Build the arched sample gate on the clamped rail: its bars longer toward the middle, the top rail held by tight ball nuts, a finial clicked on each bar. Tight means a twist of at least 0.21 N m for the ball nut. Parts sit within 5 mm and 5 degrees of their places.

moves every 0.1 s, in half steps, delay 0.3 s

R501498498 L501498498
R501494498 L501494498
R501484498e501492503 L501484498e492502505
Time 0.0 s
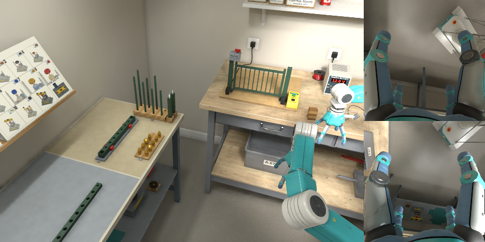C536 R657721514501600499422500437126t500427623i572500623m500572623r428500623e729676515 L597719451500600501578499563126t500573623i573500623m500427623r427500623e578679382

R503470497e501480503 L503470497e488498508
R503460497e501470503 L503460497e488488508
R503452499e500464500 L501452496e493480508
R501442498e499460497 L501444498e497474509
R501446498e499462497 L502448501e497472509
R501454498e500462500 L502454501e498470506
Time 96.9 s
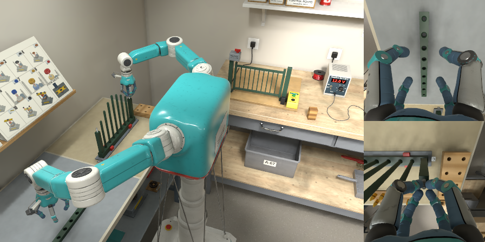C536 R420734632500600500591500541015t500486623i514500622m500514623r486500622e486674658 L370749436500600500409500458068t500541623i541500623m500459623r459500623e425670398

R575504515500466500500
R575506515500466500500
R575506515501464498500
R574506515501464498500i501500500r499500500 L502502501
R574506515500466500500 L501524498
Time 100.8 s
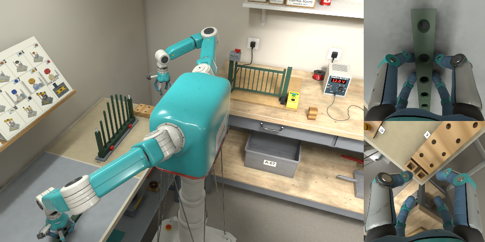C536 R469737643500600500536500593055t500466623i534500623m500534623r465500623e535663664 L370783435500600500409500459039t500526623i526500623m500474623r474500623e417685404

L506426513i467500479
L515430540r533500479
L523438570
L527444589
L531448595e478486524
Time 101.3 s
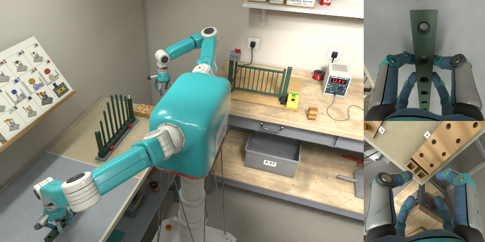C536 R469736642500600500536500593055t500466623i534500623m500534623r465500623e535663664 L372768440500600500409499458033t500523622i524500622m500476622r477500622e420677401

L532448597e474486529
L532448597e470490536
L532448597e465494542
L531448599e462494550
L532450597503502499500e463494554
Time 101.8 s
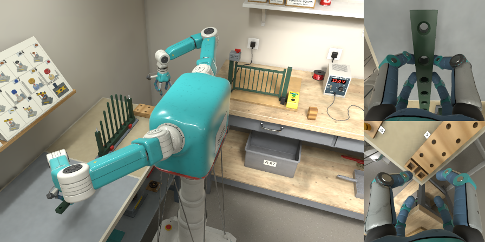C536 R469737643500600500536500593055t500466623i534500623m500534623r465500623e535664664 L378755463500600500409500458033t500523622i523500622m500476622r477500622e416674406

L532450597e463492559
L532448597e464486568
L530448597
L532448597503500499500
L531448599
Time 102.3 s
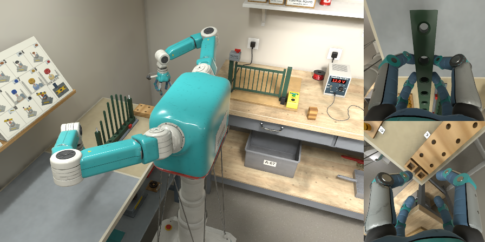C536 R469736643500600500536500593055t500466623i534500623m500534623r465500623e535663664 L387742489500600500409500459033t500523622i523500622m500476622r477500622e406672420

L532448597
L532448597503500499500
L532448597
L534448598
L533450595503502499500
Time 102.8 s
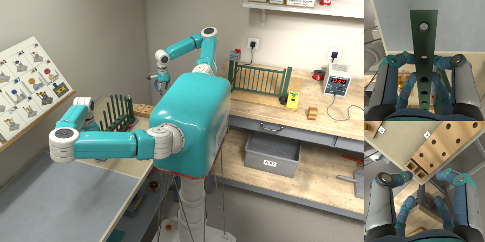C536 R469737643500600500536500593055t500466623i534500623m500534623r465500623e535663664 L394729516500600501409501459033t500523622i523500622m500476622r477500622e398667442

L532448597
L532448597
L532450593
L529456583
L524464567504500500500
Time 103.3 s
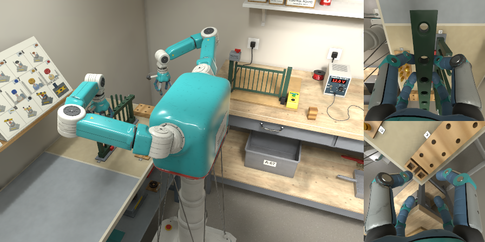C536 R469737643500600500536500593055t500466623i534500623m500534623r465500623e535663664 L402716543501600501409502459033t500523622i523500622m500476622r477500622e397662468

L517472547
L510480529
L507488515t500477488i468500481m500534478r533500478
hold
hold
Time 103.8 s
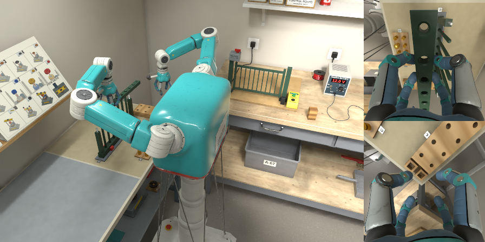C536 R469737643500600500536500593055t500466623i534500623m500534623r465500623e535663664 L408707562501600503409502459033t500523622i523500622m500476622r477500622e403657488

hold
hold
L483498506505500498500
L464500512508500496500
L453502517508500495500
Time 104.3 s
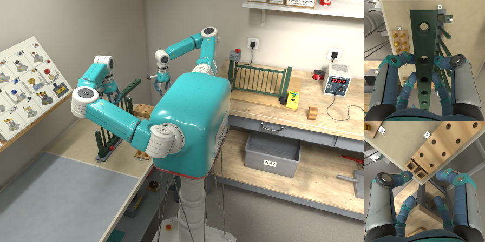C536 R469737643500600500536500593055t500466623i534500623m500534623r465500623e535663664 L408706563501600503409502460033t500523622i523500622m500476622r477500622e405657490

L453502519508500495500
L455500517
L463500514
L476508508502500501500
L487518506
